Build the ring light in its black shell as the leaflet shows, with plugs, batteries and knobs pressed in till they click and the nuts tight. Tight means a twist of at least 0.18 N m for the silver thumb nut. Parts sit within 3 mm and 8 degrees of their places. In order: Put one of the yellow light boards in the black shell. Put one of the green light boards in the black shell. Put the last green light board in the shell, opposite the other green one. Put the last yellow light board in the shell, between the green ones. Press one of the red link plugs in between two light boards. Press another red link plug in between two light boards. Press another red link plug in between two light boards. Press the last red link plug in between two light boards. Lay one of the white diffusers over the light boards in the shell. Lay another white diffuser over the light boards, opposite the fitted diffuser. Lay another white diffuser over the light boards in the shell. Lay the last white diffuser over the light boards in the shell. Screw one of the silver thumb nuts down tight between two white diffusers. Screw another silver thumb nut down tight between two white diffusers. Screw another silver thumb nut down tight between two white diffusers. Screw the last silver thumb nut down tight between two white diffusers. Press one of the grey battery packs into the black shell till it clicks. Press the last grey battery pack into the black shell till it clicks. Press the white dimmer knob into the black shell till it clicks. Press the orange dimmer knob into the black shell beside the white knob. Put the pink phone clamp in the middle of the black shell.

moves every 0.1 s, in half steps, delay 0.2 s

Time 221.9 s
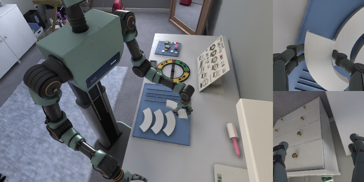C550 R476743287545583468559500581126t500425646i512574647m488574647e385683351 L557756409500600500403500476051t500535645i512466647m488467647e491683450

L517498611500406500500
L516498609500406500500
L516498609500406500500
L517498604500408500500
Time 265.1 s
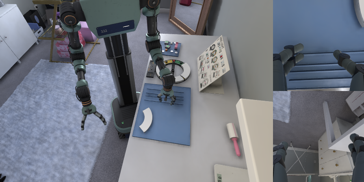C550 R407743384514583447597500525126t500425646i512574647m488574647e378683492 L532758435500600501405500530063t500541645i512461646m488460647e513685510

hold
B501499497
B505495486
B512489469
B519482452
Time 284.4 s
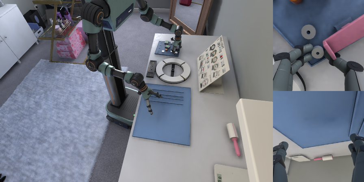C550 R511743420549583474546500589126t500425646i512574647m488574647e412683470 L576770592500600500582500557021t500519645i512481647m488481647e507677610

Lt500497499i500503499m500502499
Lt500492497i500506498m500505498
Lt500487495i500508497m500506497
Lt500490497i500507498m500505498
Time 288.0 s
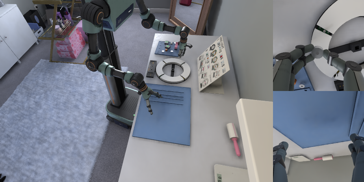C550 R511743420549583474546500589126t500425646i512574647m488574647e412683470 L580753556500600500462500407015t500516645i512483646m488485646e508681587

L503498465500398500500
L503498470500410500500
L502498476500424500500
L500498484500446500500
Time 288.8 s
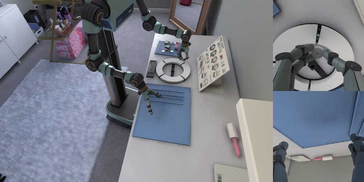C550 R511743420549583474546500589126t500425646i512574647m488574647e412683470 L581753545500600500567500426015t500516645i512483646m488485646e510681579

hold
L505502507
L511508513
L518516517502500501500
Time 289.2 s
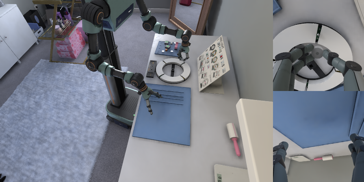C550 R511743420549583474546500589126t500425646i512574647m488574647e412683470 L582753545500600500567500426015t500516645i512483646m488485646e511680579

L522524519
L516528513
L507530508
L501524503501500498500
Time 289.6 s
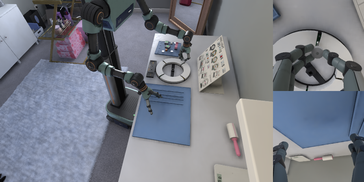C550 R511743420549583474546500589126t500425646i512574647m488574647e412683470 L586759549499600500567501426015t500516645i512483646m488485646e516678579

L499514502
hold
L497500501
hold
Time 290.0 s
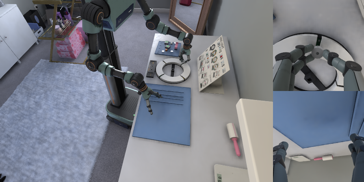C550 R511743420549583474546500589126t500425646i512574647m488574647e412683470 L586763549500600501567501426015t500516645i512483646m488485646e517678578

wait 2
L498500499
L498504499502500501500
L497508501
L497510501
L499508502
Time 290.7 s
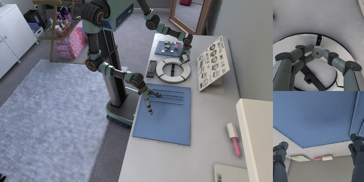C550 R511743420549583474546500589126t500425646i512574647m488574647e412683470 L586763549499600501567502426015t500516645i512483646m488485646e517678577

L499506502
hold
L497498501
hold
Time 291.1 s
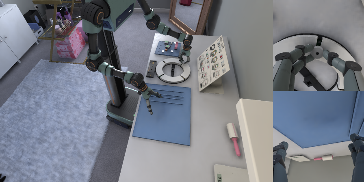C550 R511743420549583474546500589126t500425646i512574647m488574647e412683470 L586765549499600502567502426015t500516645i512482646m488485646e518677576

hold
hold
hold
hold
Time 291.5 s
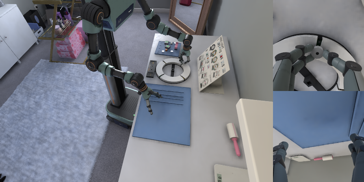C550 R511743420549583474546500589126t500425646i512574647m488574647e412683470 L586765549499600502567502426015t500516645i512482646m488485646e518677577

L498498499500522500500
L498498499500548500500
L497498501500578500500
L496498500501600498500
L497498501501610498500
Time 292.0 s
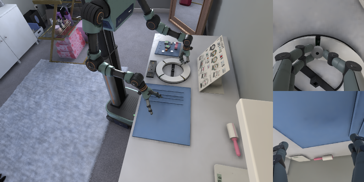C550 R511743420549583474546500589126t500425646i512574647m488574647e412683470 L586765549500600502539502408015t500516645i512482646m488485646e517678577

L497498501500612500500
L497498501500612500500
L497498501500610500500
L499498502500612500500
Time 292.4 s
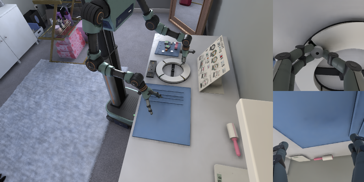C550 R511743420549583474546500589126t500425646i512574647m488574647e412683470 L585765549502600502459503409015t500516645i512482646m488485646e516678577

L499498502500610500500
L499498502500614500500
L499498502500612500500
L499498502500614500500
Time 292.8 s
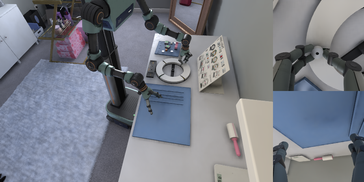C550 R511743420549583474546500589126t500425646i512574647m488574647e412683470 L585765550502600500405502469015t500516645i512482646m488485646e515679578

L500498500500612500500
L500498500500612500500
L500498500500612500500
L500498500500614500500
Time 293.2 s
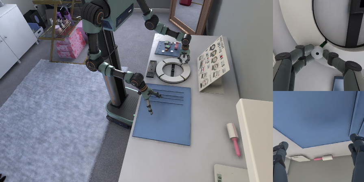C550 R511743420549583474546500589126t500425646i512574647m488574647e412683470 L585765550502600499413502550015t500516645i512483646m488485646e515679579

L501498498500612500500
L501498498500610500500
L501498498500614500500
L499498497502612501500
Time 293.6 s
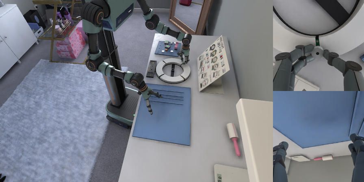C550 R511743420549583474546500589126t500425646i512574647m488574647e412683470 L586765550500600498480502598015t500517645i512483646m488485646e517678579

L499498497502612501500
L499498497500610500500
L499498497500612500500
L499498497500614500500
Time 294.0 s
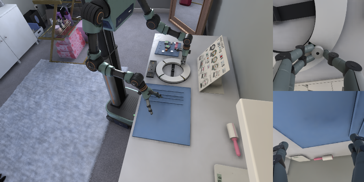C550 R511743420549583474546500589126t500425646i512574647m488574647e412683470 L586765550499600499558502582015t500517645i512483646m488485646e518677578

L497498496500614500500
L497498496500614500500
L496498498500606500500
L498498499500564500500
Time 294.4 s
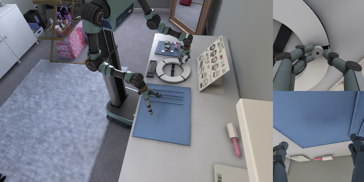C550 R511743420549583474546500589126t500425646i512574647m488574647e412683470 L586765549498600500599502510015t500517645i512483646m488485646e519677577

L498498499500524500500
hold
hold
L498498499500496500500t500491497i500508498m500506498
